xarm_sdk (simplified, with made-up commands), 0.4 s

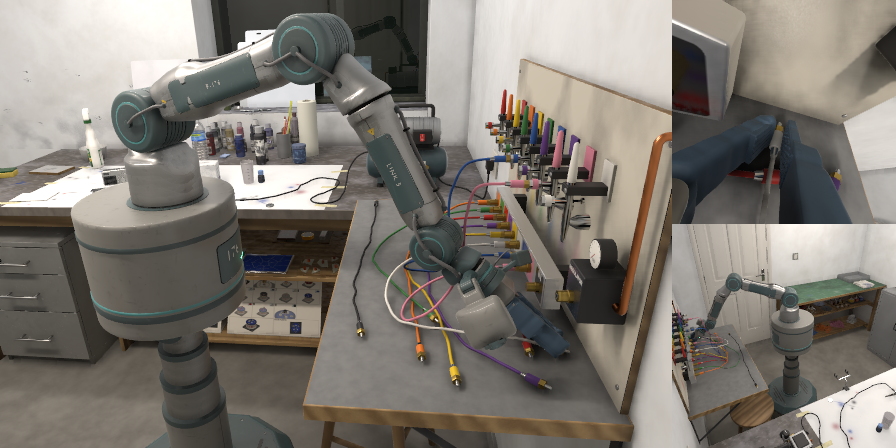R 790 -274 869, 76 -29 -58, -18 -95 24, 12. Base. Camera 545 -967 1363, -14 91 -38, 99 13 -4
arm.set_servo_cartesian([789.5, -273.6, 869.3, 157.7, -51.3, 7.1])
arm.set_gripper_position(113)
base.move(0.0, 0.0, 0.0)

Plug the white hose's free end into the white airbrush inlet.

arm.set_servo_cartesian([766.4, -273.6, 884.5, 156.0, -51.1, 9.0])
arm.set_gripper_position(81)
base.move(-0.1, -0.1, 0.0)
